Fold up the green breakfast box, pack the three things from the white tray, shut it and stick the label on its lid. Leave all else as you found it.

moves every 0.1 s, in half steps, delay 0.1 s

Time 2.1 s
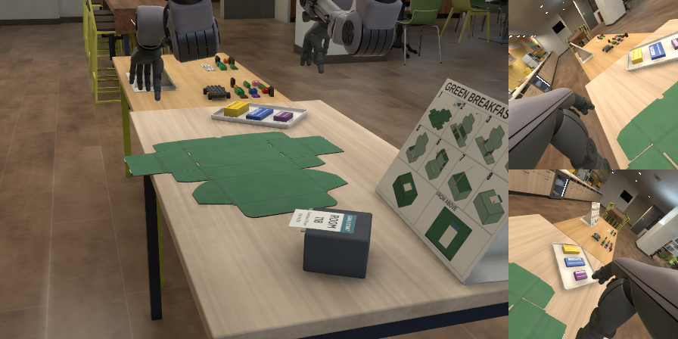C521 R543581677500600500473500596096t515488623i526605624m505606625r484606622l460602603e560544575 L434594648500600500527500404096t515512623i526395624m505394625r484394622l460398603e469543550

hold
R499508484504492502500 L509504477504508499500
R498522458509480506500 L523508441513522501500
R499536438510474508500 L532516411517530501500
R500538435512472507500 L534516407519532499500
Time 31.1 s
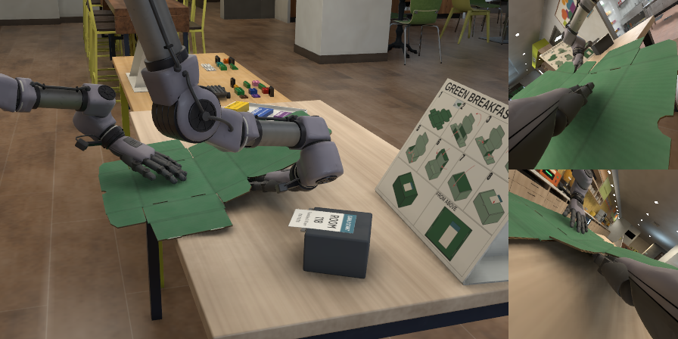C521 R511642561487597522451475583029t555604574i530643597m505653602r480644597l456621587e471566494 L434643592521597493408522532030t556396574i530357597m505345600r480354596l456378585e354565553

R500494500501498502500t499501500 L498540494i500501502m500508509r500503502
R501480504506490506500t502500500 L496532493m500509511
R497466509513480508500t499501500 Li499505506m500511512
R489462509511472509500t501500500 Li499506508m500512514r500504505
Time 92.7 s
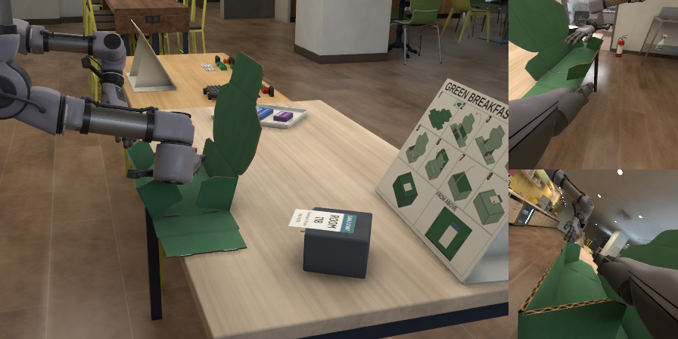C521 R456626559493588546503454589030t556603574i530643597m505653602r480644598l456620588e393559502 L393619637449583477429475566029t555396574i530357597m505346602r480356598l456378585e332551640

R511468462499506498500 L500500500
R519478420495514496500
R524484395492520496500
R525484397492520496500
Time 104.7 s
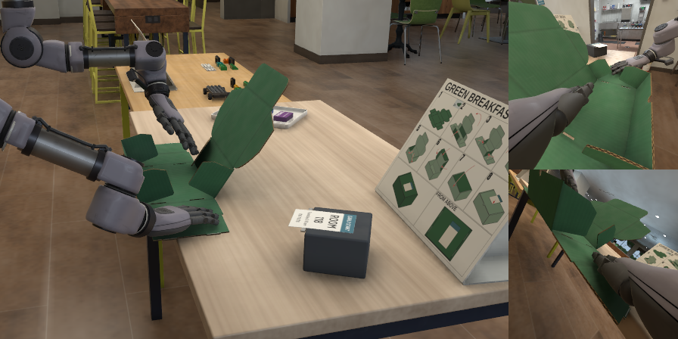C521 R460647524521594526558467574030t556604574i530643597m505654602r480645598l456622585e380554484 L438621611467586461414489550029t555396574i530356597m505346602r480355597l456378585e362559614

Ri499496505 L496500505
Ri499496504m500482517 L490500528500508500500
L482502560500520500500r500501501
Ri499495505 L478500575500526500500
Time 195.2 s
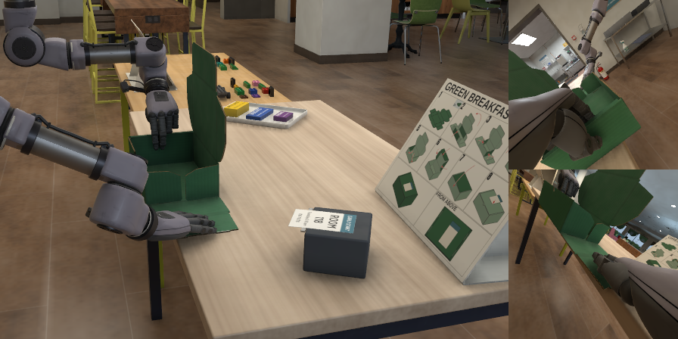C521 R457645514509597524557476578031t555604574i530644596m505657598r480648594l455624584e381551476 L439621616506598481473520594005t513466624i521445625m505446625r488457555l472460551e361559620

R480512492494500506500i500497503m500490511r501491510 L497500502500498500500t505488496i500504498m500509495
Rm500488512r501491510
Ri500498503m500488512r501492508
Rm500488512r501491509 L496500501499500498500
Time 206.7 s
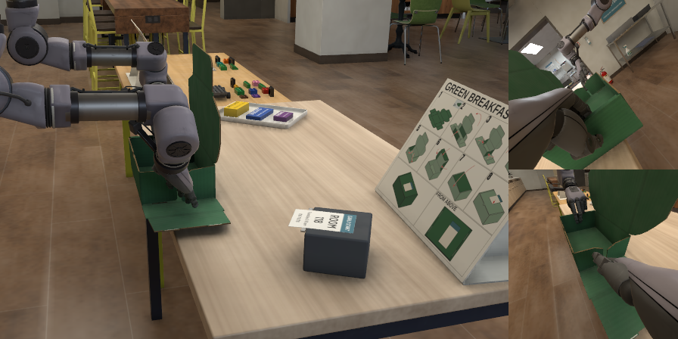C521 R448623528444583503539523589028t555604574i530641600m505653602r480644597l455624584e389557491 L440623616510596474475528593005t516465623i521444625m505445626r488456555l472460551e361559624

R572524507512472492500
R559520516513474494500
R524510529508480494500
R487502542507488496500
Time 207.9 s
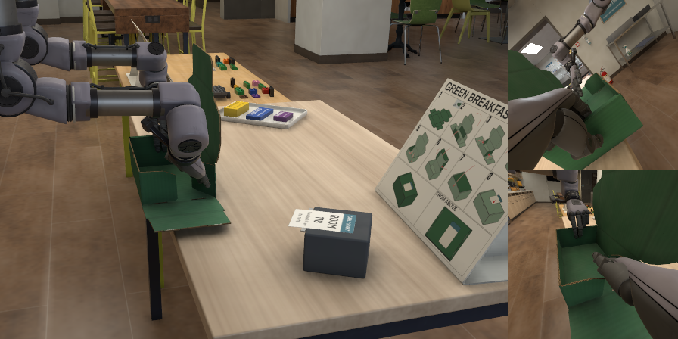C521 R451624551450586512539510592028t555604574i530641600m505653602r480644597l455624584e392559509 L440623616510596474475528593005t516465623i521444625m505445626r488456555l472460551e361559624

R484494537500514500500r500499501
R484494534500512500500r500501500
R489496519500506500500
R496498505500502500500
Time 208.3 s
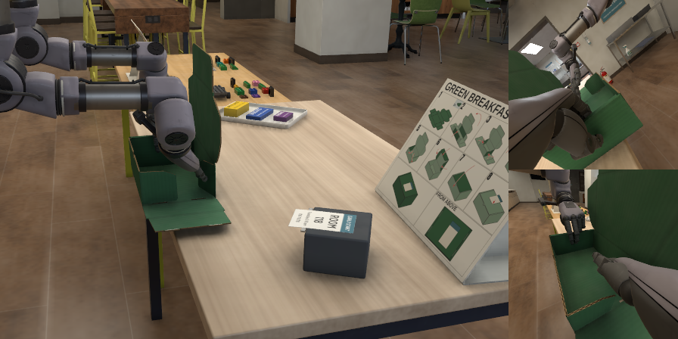C521 R448623559452586517548510587028t555604574i530641600m505654602r480644598l455624584e385559516 L440623616510596474475528593005t516465623i521444625m505445626r488456555l472460551e361559624

Rr500499501
Rr500498502
hold
Rr500500499
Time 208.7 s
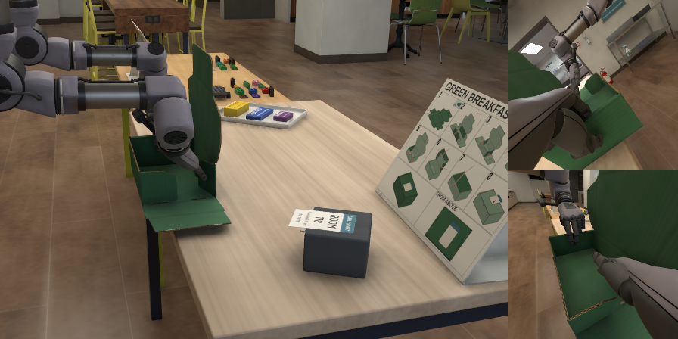C521 R448623559452586517548510587028t555604574i530641600m505654602r480643600l455624584e385559517 L440623616510596474475528593005t516465623i521444625m505445626r488456555l472460551e361559624

Rr500502497
Rr500503496
Rr500503496
Rr500503497
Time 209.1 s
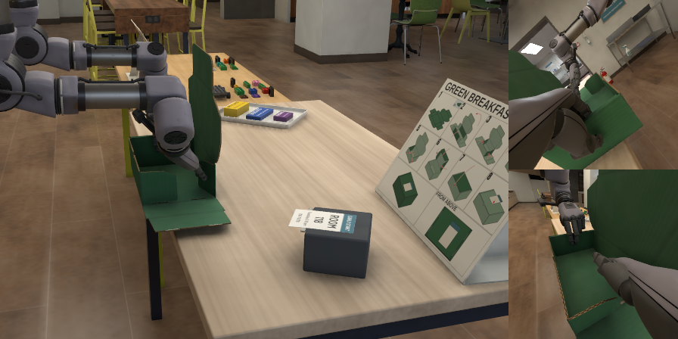C521 R448623559452586517548510587028t555604574i530641600m505654602r480643598l455624584e385559517 L440623616510596474475528593005t516465623i521444625m505445626r488456555l472460551e361559624

Rr500502498
R500502493500498500500
R511506466500488500500r500502498
R523508437500478500500
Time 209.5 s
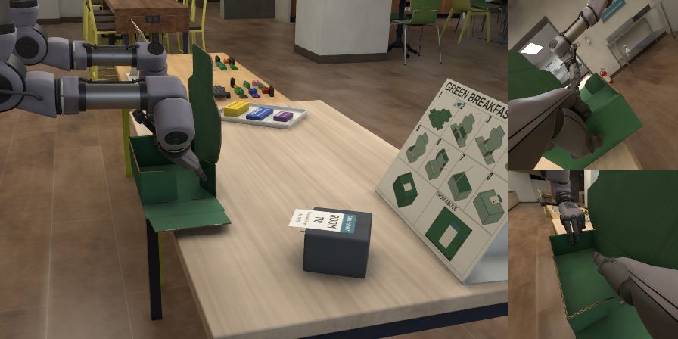C521 R448623558452586516547510588028t555604574i530641600m505654602r480645597l455624584e385559517 L440623616510596474475528593005t516464623i521444625m505445626r488456555l472460551e361559624

R530508427500472500500r500501499
R531508431500472500500i500500499
R533506435500470500500
R535504438498470501500i500500499r500499501
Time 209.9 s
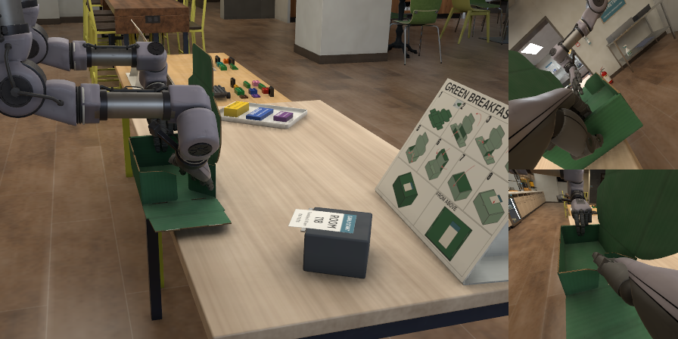C521 R455625543450586506527510596028t555604574i530640602m505654602r480647595l455624584e397559506 L440623616510596474475528593005t516465623i521444625m505445626r488456555l472460551e361559624

R544514447498482501500i501504495r500498502
R547524452500494500500
R529518471
R509508489
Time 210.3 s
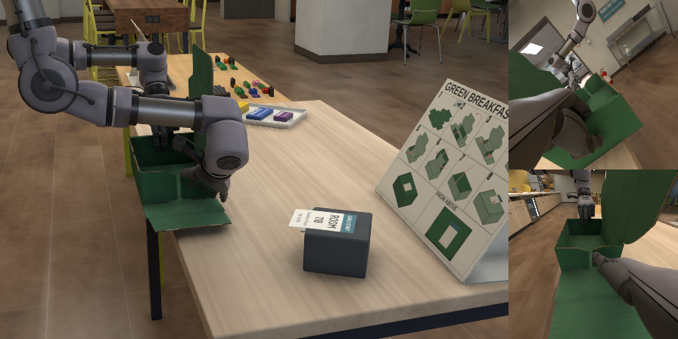C521 R465628532449586500516510598028t555604574i530640601m505654602r480645597l455624584e413557502 L440623616510596474475528593005t516465623i521444625m505445626r488456555l472460551e361559624

hold
R496500498
hold
R494502494500502500500
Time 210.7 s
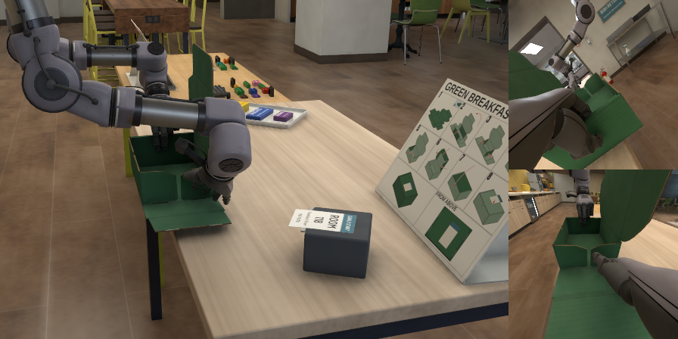C521 R465629531449586500516510598028t555604574i530640601m505654602r480645598l455624584e414556502 L440623616510596474475528593005t516465623i521444625m505445626r488456555l472460551e361559624

R479504476503512493500
R461506452507522486500
R449510438509528482500
R449510442509530482500
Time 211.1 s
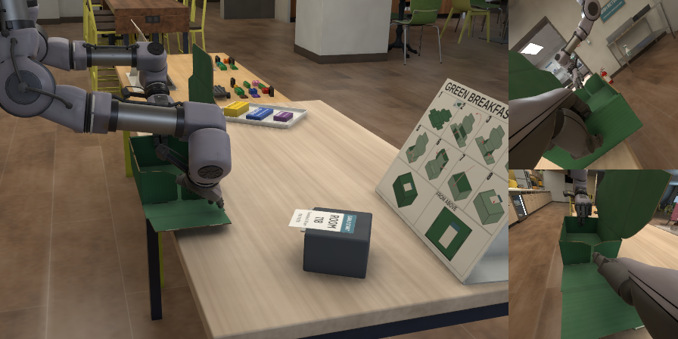C521 R460630525456589508527505596028t555604574i530640601m505654602r480645597l455624584e406557493 L440623616510596474475528593005t516465623i521444625m505445626r488456555l472460551e361559624

R444510448509528482500
R437514453510526479500
R427520460510528479500
R422522466508526480500
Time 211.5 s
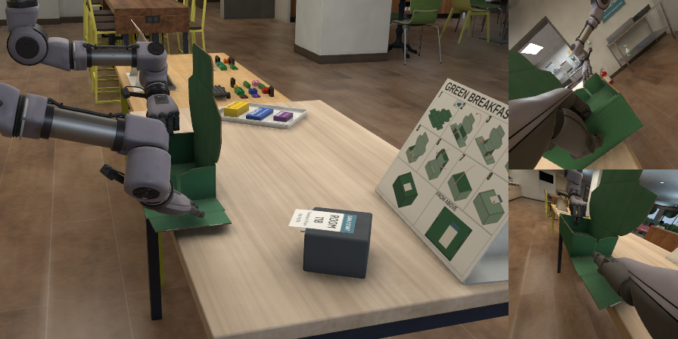C521 R448632515473594522547492588028t555604574i530640601m505654602r480645597l455624584e385550474 L440623616510596474475528593005t516465623i521444625m505445626r488456555l472460551e361559624

R417524469507526478500
R417524469509526477500
R417524469509526477500
R422528470506526479500
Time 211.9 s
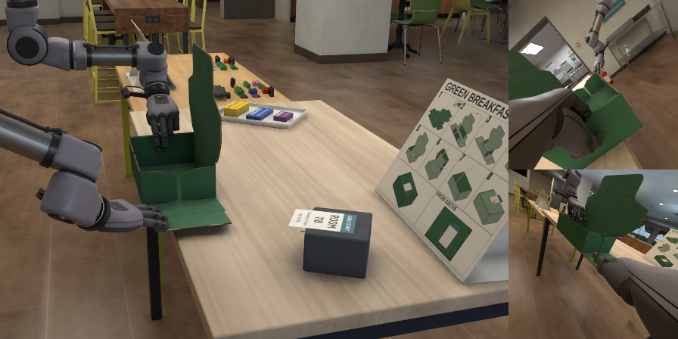C521 R431637509495595532561478576028t555604574i530640601m505654602r480645597l455624584e368541464 L440623616510596474475528593005t516465623i521444625m505445626r488456555l472460551e362559624

R441542477506522484500
R462554487507516488500
R489558498506510491500
R506556506504506495500
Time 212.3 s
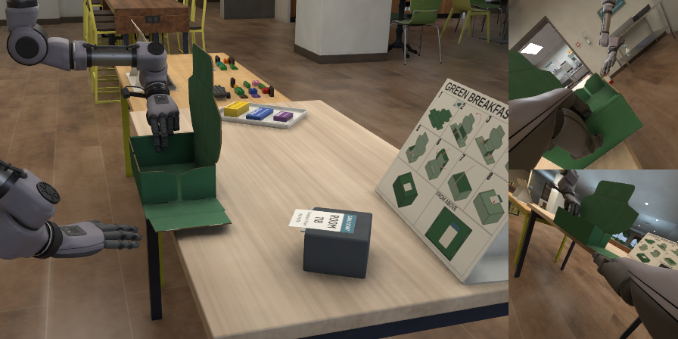C521 R421647506510593535569468565028t555604574i530640601m505654602r480645597l455624584e363539464 L440623616510596474475528593005t516465623i521444625m505445626r488456555l472460551e361559624

R528536513
R541512518
R547502519
R543498517
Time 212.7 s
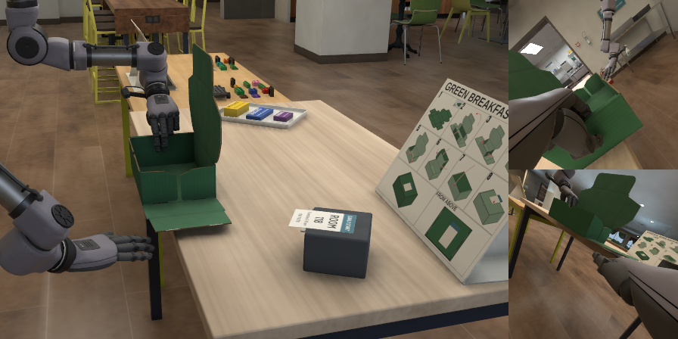C521 R428654509513592537570466563028t555604574i530640601m505654602r480645597l455624584e371546471 L440623616510596474475528593005t516465623i521444625m505445626r488456555l472460551e361559624

R526484509
R507468500
R498458494500498500500
R501454494500494500500
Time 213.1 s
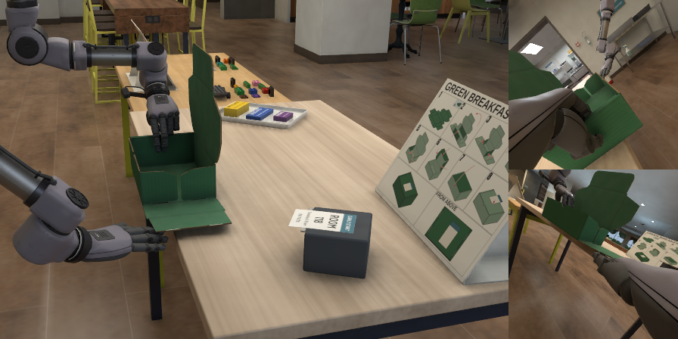C521 R433649511512592536570466563028t555604574i530640601m505654602r480645597l455624584e370546471 L440623616510596474475528593005t516465623i521444625m505445626r488456555l472460551e361559624

R507446496500484500500
R509442496500474500500
R513444498500470500500
R514450503502466499500
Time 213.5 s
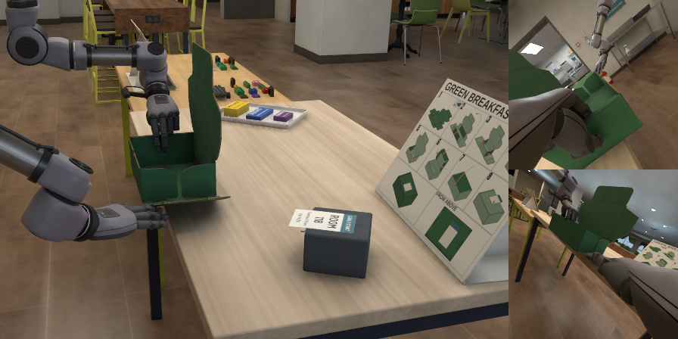C521 R435637511507592538560466573028t555604574i530640601m505653602r480645597l455624584e368540464 L440623616510596474475528593005t516465623i521444625m505445626r488456555l472460551e361559624

R513454506502466499500
R513456506500468500500
R507472503500480500500
hold
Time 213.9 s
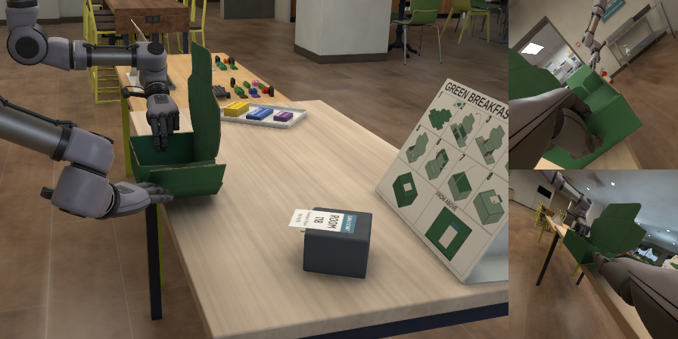C521 R438628512498592538541466585027t555604574i530640601m505652603r480645597l455624584e373538458 L440623617510596474475528593005t516465623i521444625m505445626r488457554l472460551e361559624

hold
Rm500502498
R499496498500496500500
R504486509500486500500m500502497
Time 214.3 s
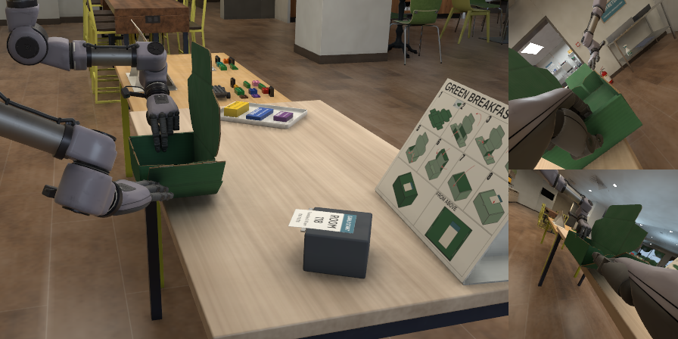C521 R438627513497592538540466585028t555604574i530640601m505653603r480645597l455624584e373538458 L440623617510596474475528593005t516465623i521445625m505445626r488457554l472460551e361559624

R510474522500474500500m500502497
R508470533500470500500
R505470540500472500500
R501474548500478500500
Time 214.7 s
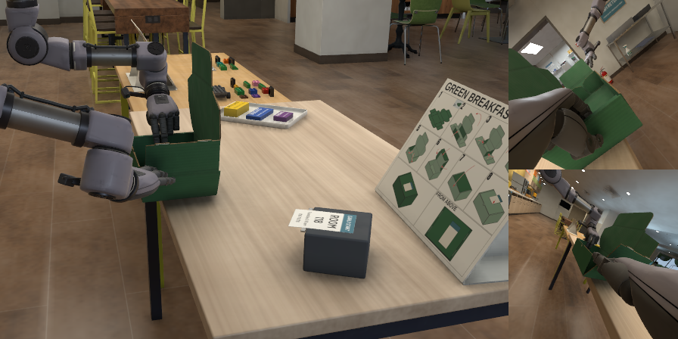C521 R440622519490592537524466591028t555604574i530641601m505653602r480645597l455624584e376540460 L440623617510596474475528593005t516465623i521445625m505445626r488457554l472460551e361559624

R497478550500482500500
R496488534500488500500
R499498506
R506514458500502500500
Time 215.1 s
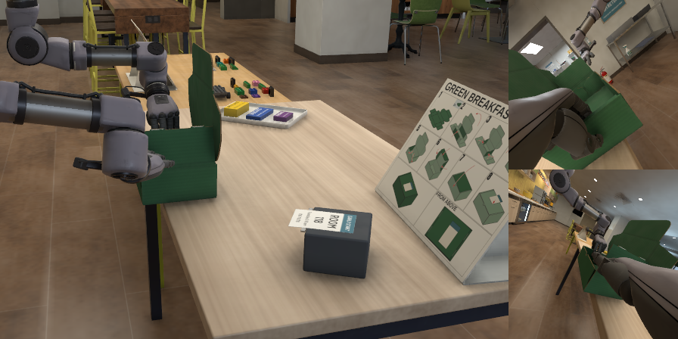C521 R440618527487592536513466593028t555604574i530641601m505654601r480645597l455624584e377545468 L440623616510596474475528593005t516465623i521444625m505445626r488456555l472460551e361559624

R513526419500506500500
R517536407500508500500
R518542408500508500500m500500501
R521538409500506500500m500499501
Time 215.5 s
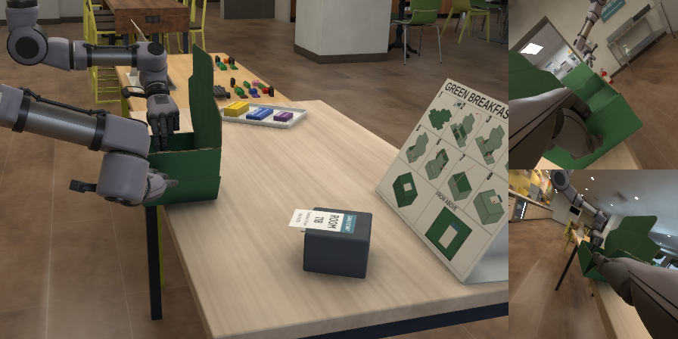C521 R443624511488592537517465592029t555604574i530641600m505655600r480645597l455624584e382541460 L441623616510596474475528593005t516465623i521444625m505445626r488456555l472460551e361559624

R520530405
R523520405m500499501
R524512410
R514504445
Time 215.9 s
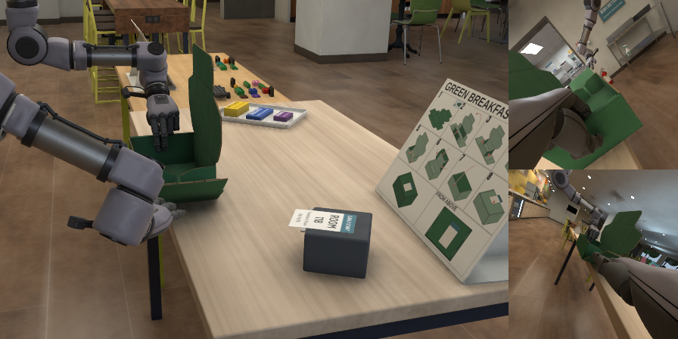C521 R448630491489592537519465592028t555604574i530641600m505654601r480645597l455624584e393539456 L441623616510596474475528593005t516465623i521444625m505445626r488456555l472460551e361559624

R501502480498502501500
R496502498
hold
hold
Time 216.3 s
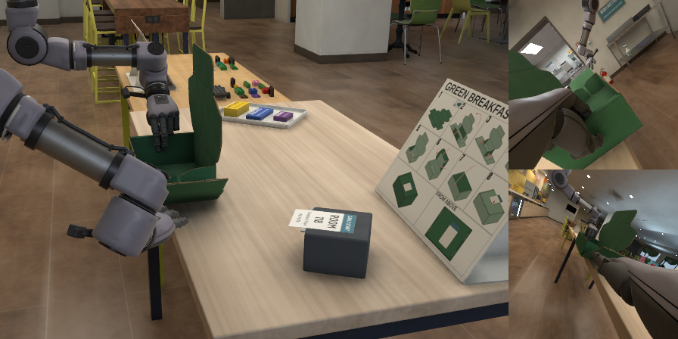C521 R449630487489592537520465592028t555604574i530641600m505654602r480645597l455624584e397538456 L441623616510596474475528593005t516465623i521444625m505445626r488456555l472460551e361559624

Rt511492504i500498502m500497502r500499502
Rt523467520i498487512m500487511r502480515l502491509
Rt514438538i497475519m500475518r507428519l510457521
Rt479416545i497474517m500463519r509402484l516423501
Rt441415530i498480511m500467512r506426454l514430470
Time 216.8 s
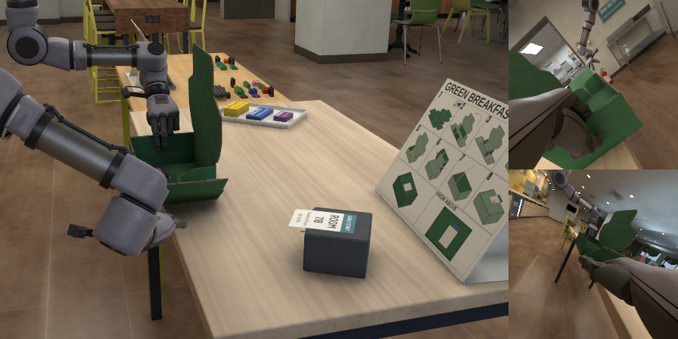C521 R449630487489592537520466592044t576573594i528626614m505640613r483615617l459608597e397538455 L441623616510596474475528593005t516465623i521444625m505445626r488456555l472460551e361559624

Rt446448512r502470452l507461460
Rt468472498
Rt489490497m500498500
Rl500500495
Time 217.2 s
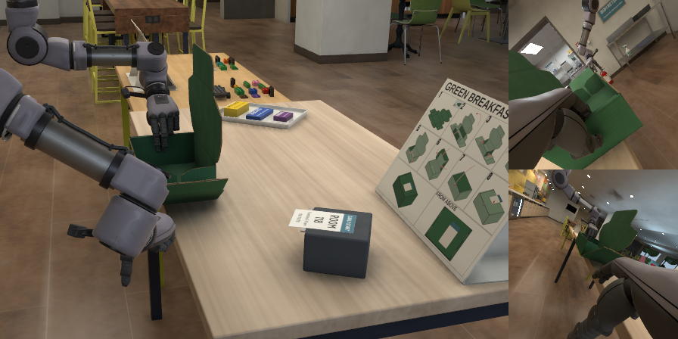C521 R449630487489592537520466592096t519493625i526606624m505607625r489541568l473537565e397538455 L441623616510596474475528593005t516465623i521444625m505445626r488456555l472460551e361559624

Rt498500500i500498501m500499500l500500496
R503498501502496499500t499509501i499493501m500496500
R511494509502492496500t499512501i499490501m500493500 L490526492
R517490515502490496500t500513501i499489500m500490500
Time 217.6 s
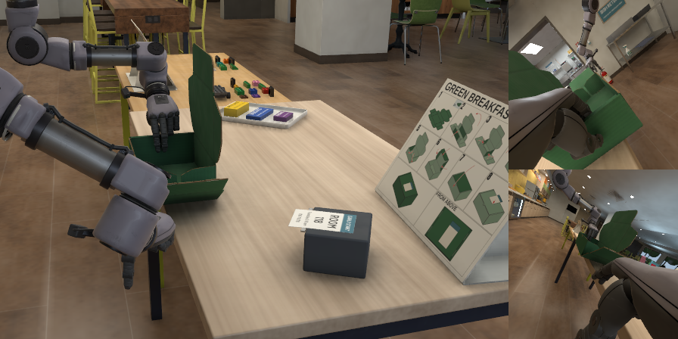C521 R450630487489592537519465592096t515491624i526603625m505605625r489540567l473537560e397539456 L441623616510596474475528593005t516465623i521444625m505445626r488456555l472460551e362559624

R517490515504488495500t500511500i499490500m500490500
R519490514504488495500t500511500i499490500m500489500
R516490513502488496500t500511500i499490500m500489500
R518488512504488495500t500507500i499489500m500489500
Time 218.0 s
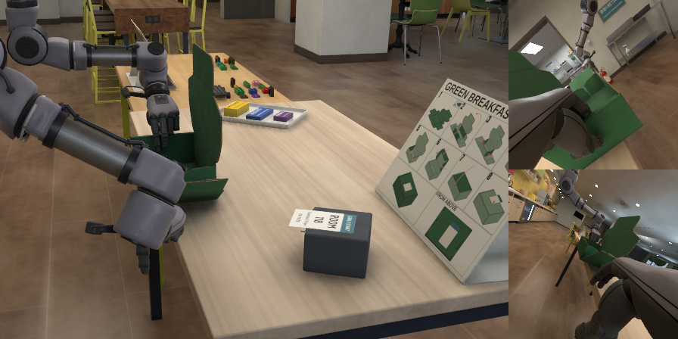C521 R454628491489592539509462592068t515507624i524588625m505592625r489540567l473537560e401540458 L441623616510596474475528593005t516465623i521444625m505445626r488456555l472460551e361559624

R518490512504488495500t500505500i499494500m500489500
R516490513503488498500t500503500i500495500m500494500
R517490515505488497500t500503500i500496500m500495500
R519490514504488495500t500503500m500496500
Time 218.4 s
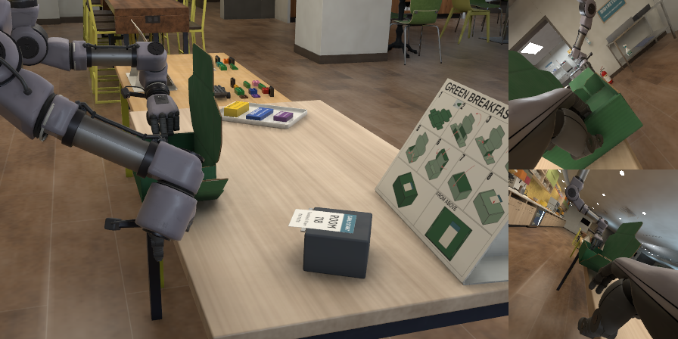C521 R458626495488591540499459591049t515515624i523578626m505579625r489540567l473537560e405542462 L441623616510596474475528593005t516465623i521444625m505445626r488456555l472460551e361559624

R519490514504490495500m500498500r500500499l500501499
R519490514504490495500t500508499i500496499m500496499r500500497l500500498
R516490513502488496500t500499500i500499500m500499500r500499500l500500499
R519490514502488496500t500499500i500501500r500500501
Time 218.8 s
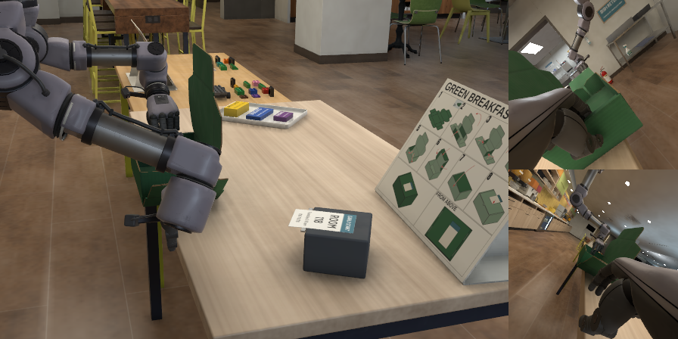C521 R463623498489590543490456589041t515519624i523574625m505576625r489540565l473538559e410544465 L441623616510596474475528593005t516465623i521445625m505445626r488456555l472460551e361559624

R519490514504488495500l500500501
R519490514504488495500
R517490515504488495500
R503490534502492496500
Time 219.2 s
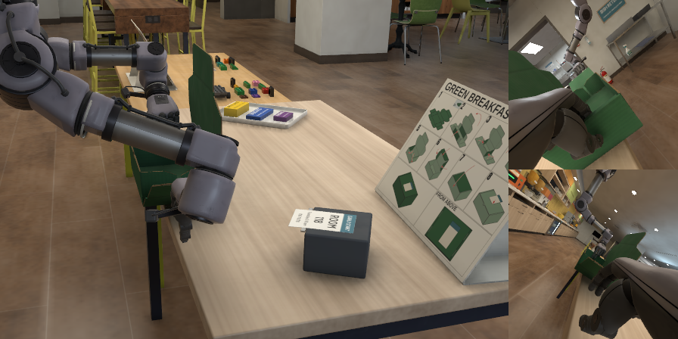C521 R468621502488589544480455587042t515518624i523575625m505575625r489540566l473537559e416545469 L441623616510596474475528593005t516465623i521444625m505445626r488456555l472460551e361559624

R485488568
R473484585
R473474583498500501500
R475464574497500499500
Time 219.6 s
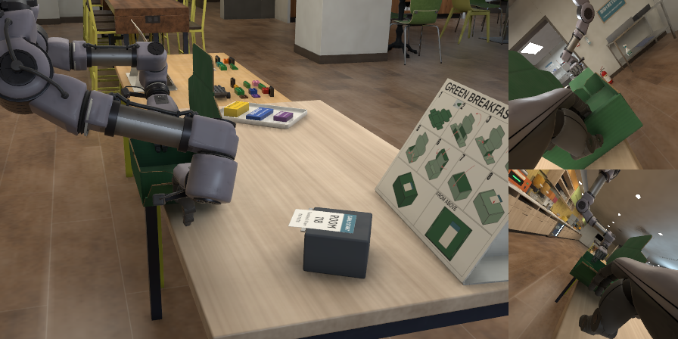C521 R466618516488589544476454586042t515518624i523575625m505575625r489540566l473537560e411548473 L441623616510596474475528593005t516465623i521445625m505445626r488456555l472460551e362559624

R476458569496500498500
R478460568497500499500m500501500
R478468565498500501500
R478476565
